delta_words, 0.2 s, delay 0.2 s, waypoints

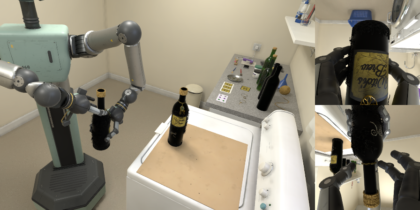R -209 491 699, 48 61 63, -80 1 60, 49, tips 0 -36 145, 23 58 147, 0 31 148, -23 58 147. L -211 632 704, -49 48 -73, 83 0 -55, 66, tips 0 45 145, 23 -41 147, 0 -39 146, -23 -35 147. Camera 731, 5 54 84, 100 -8 0

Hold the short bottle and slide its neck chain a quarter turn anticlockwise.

R right 4 away 6 tipaway 0 open 3t500500500i500500500m500503499r500500500 L up 1 away 1 tipaway 0 close 15t500479498i500513499m500514498r500509499
